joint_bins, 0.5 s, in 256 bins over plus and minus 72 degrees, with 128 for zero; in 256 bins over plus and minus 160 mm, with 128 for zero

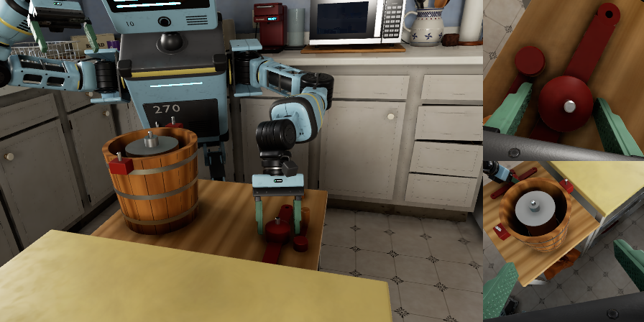R joints 144 55 -48 119 -77 102 30, 439 -220 414, 55 33 -77, 63 -77 11, 110. L joints 120 35 -90 73 -108 63 37, 725 238 26, 42 -6 -90, -10 -99 2, 70. Torso joints 244. Base. Camera 1367 116 477, -91 7 -40, 10 99 -5

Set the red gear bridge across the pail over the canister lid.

128 128 128 128 128 128 128 255 128 128 128 128 128 128 128 70 128 128 128 128
